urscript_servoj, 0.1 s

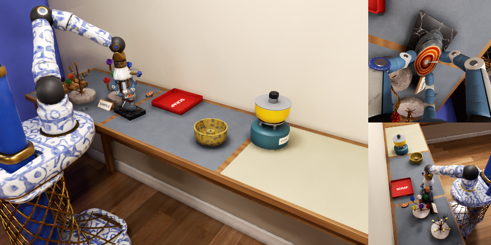R joints -54 44 -82 125 53 58 139, 417 -71 956, 3 -3 -100, -95 31 -4, 45, tips 0 -34 147, 25 13 145, -26 14 146. Torso joints 549. Base. Camera -694 -1073 1631, 74 45 -50, 50 -86 -3
servoj([-0.9346, 0.7737, -1.4364, 2.1880, 0.9333, 1.0175, 2.4276])
rq_move(174)
set_thumb([0.000, -0.034, 0.147])
set_index([0.025, 0.013, 0.145])
set_middle([-0.026, 0.014, 0.146])
set_torso([0.549])
set_base([0.000, 0.000, 0.0000])

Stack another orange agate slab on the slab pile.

servoj([-0.8963, 0.7937, -1.3989, 2.1655, 0.9315, 1.0384, 2.4322])
rq_move(201)
set_thumb([0.000, -0.025, 0.144])
set_index([0.024, 0.009, 0.144])
set_middle([-0.023, 0.008, 0.144])
